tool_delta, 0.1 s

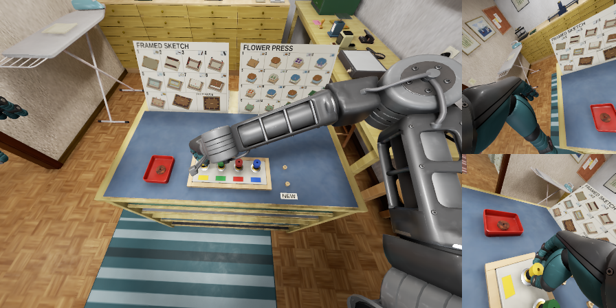R -103 487 279, 0 100 -1, -64 1 77, 19, tips 14 28 124, 24 62 126, 6 62 125, -10 40 58. L -412 219 185, 0 100 0, 41 0 -91, 96, tips 15 12 123, 21 -106 124, 4 -106 125, -13 -107 122. Base. Head -24 58. Camera 1431, 0 85 53, 100 0 0

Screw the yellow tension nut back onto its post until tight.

R501501500500500556485t503521493i498487496m499490495r500500499 L500500500 B500500500
